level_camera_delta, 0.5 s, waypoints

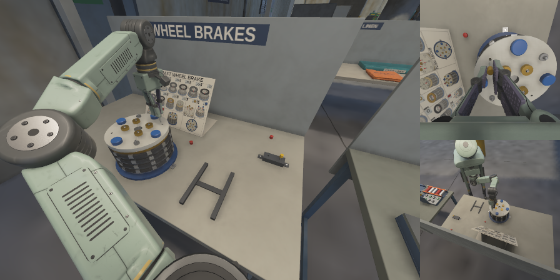R -205 290 524, 0 100 0, -51 0 -86, 12. Base. Head -8 40. Camera 510, 0 64 77, 100 0 0

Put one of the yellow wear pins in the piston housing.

R506509496500500500497 B500500500
